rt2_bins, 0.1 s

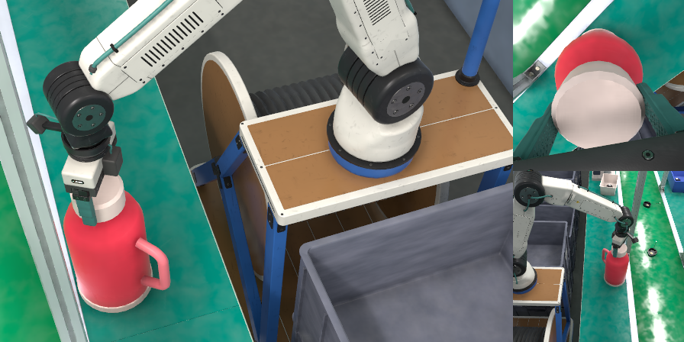R 333 -570 263, 0 0 -100, -87 49 0, 83. Camera 1167 -619 1357, -58 22 -79, 32 95 2

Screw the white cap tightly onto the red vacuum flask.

0 128 128 125 128 128 128 85
